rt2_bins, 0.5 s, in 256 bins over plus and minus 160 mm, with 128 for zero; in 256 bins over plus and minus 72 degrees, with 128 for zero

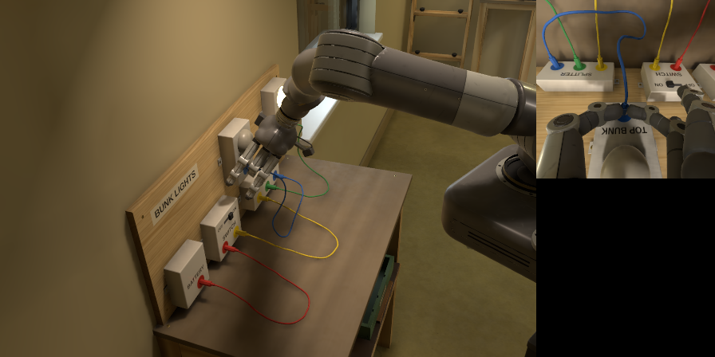R 695 184 202, 43 28 -86, -46 89 7, 6, tips 0 -17 159, 30 93 177, 0 12 161, -30 94 177. Camera -273 885 976, 66 -50 -56, -64 -76 -7

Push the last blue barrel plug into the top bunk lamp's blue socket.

0 131 130 129 128 128 128 255 128 134 124 128 129 127 128 119 120 128 128 128
